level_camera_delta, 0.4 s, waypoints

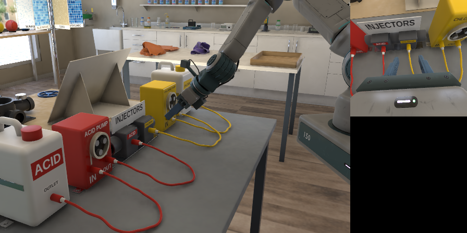R -6 345 1023, -63 72 28, 41 0 91, 54. Base. Camera 472, 0 33 94, 100 0 0

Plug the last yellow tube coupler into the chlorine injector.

R532468484500500501555 B500500500
